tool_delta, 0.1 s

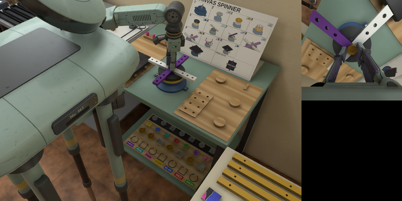R 86 730 953, 0 100 0, -7 0 100, 28. Base. Camera 836, -1 71 70, 100 1 0

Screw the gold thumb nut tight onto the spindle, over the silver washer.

R500500500500500500510 B500500500
